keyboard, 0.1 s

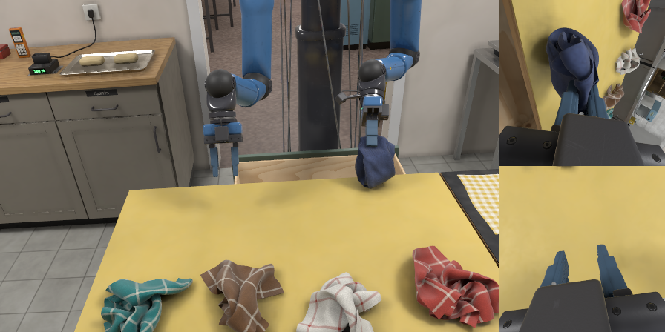R -106 626 957, -1 87 -50, -100 0 1, 40. L 289 635 1064, -14 62 -78, -11 -79 -61, 14. Base. Camera 1547, -4 54 84, 100 7 0

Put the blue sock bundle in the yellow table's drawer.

L> x2
